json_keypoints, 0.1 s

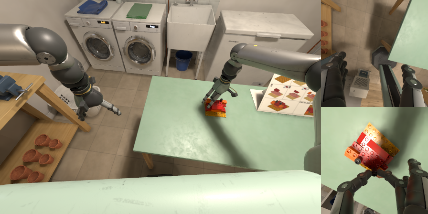R 603 -363 902, 0 1 -100, -56 83 0, 10, tips 0 -15 144, 23 83 143, 0 13 146, -23 77 145. L 421 242 1059, 0 0 -100, 0 -100 0, 126, tips 0 76 145, 23 -74 147, 0 -74 147, -23 -74 147. Base. Camera 127 -3 1529, 56 -2 -83, -4 -100 0
{"right": {"points": [602.6, -364.2, 1021.9, 611.2, -375.9, 901.9, 594.5, -350.9, 902.0], "thumb": [0.0, -15.1, 144.2], "index": [23.0, 83.3, 143.2], "middle": [0.0, 12.6, 146.0], "ring": [-23.0, 77.4, 145.0]}, "left": {"points": [421.5, 242.0, 1179.4, 421.3, 168.9, 1059.3, 421.3, 315.0, 1059.4], "thumb": [0.0, 75.7, 144.9], "index": [23.0, -74.0, 146.5], "middle": [0.0, -74.0, 146.5], "ring": [-23.0, -74.0, 146.5]}, "base": [0.0, 0.0, 0.000]}

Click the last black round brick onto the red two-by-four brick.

{"right": {"points": [602.8, -364.4, 1019.9, 608.7, -371.9, 899.9, 597.5, -355.3, 900.0], "thumb": [0.0, -3.8, 139.7], "index": [23.0, 82.9, 143.4], "middle": [0.0, -4.7, 138.0], "ring": [-23.0, 77.1, 145.2]}, "left": {"points": [421.8, 241.9, 1179.3, 421.5, 168.8, 1059.4, 421.5, 314.9, 1059.3]}, "base": [0.1, 0.1, 0.000]}
